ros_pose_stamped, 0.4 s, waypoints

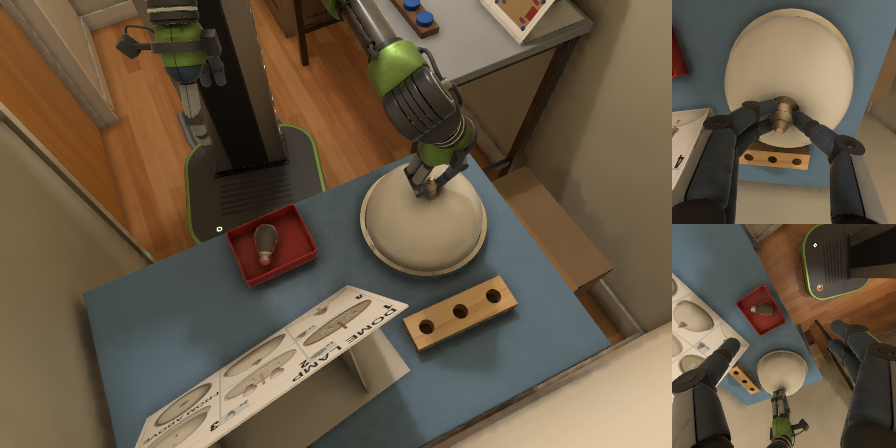R 418 52 331, 0 0 -100, -99 17 0, 100, tips 0 -59 146, 12 58 147, -12 58 147. L 516 389 145, 1 -8 -100, -15 99 -8, 15, tips 0 16 145, 12 -15 146, -12 -16 147. Base. Camera 933 168 868, -46 5 -89, 20 98 -5
right_pose: {position: {x: 0.4179, y: 0.0518, z: 0.3307}, orientation: {x: 0.644, y: -0.765, z: -0.001, w: 0.002}}
right_gripper: {position: 0.0995}
right_thumb: {thumb_x: 0.0000, thumb_y: -0.0589, thumb_z: 0.1457}
right_index: {index_x: 0.0115, index_y: 0.0576, index_z: 0.1467}
right_middle: {middle_x: -0.0115, middle_y: 0.0579, middle_z: 0.1465}
left_pose: {position: {x: 0.5156, y: 0.3886, z: 0.1449}, orientation: {x: 0.073, y: -0.996, z: 0.043, w: 0.000}}
left_gripper: {position: 0.0146}
left_thumb: {thumb_x: 0.0000, thumb_y: 0.0162, thumb_z: 0.1453}
left_index: {index_x: 0.0115, index_y: -0.0151, index_z: 0.1463}
left_middle: {middle_x: -0.0115, middle_y: -0.0160, middle_z: 0.1467}
base: {forward: 0.0000, left: 0.0000, turn_left: 0.000}

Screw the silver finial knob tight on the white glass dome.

right_pose: {position: {x: 0.4184, y: 0.0522, z: 0.3305}, orientation: {x: 0.644, y: -0.765, z: -0.001, w: 0.002}}
right_gripper: {position: 0.1000}
right_thumb: {thumb_x: 0.0000, thumb_y: -0.0591, thumb_z: 0.1456}
right_index: {index_x: 0.0115, index_y: 0.0576, index_z: 0.1465}
right_middle: {middle_x: -0.0115, middle_y: 0.0582, middle_z: 0.1465}
left_pose: {position: {x: 0.5178, y: 0.3898, z: 0.1447}, orientation: {x: -0.396, y: -0.918, z: 0.032, w: 0.012}}
left_gripper: {position: 0.0006}
left_thumb: {thumb_x: 0.0000, thumb_y: 0.0007, thumb_z: 0.1393}
left_index: {index_x: 0.0115, index_y: -0.0038, index_z: 0.1414}
left_middle: {middle_x: -0.0115, middle_y: -0.0039, middle_z: 0.1426}
base: {forward: 0.0002, left: 0.0000, turn_left: -0.001}
